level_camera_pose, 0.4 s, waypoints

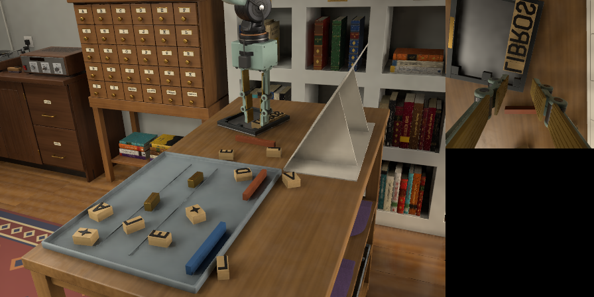R 82 471 1300, 1 100 0, 77 -1 -64, 47. Camera 533, -2 41 91, 100 6 0
R520618575501600500577499436047

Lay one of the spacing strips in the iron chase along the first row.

R519620557500600500585500447094
